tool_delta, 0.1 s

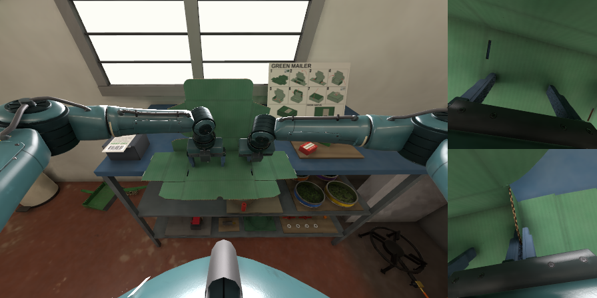R 104 404 430, 0 90 43, 100 -1 3, 4. L -60 411 409, -1 98 21, 100 0 3, 99. Base. Head 0 40. Camera 1248, 0 64 77, 100 0 0

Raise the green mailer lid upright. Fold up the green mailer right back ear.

R494500516500493499499 L499498510501499500501 B500500500
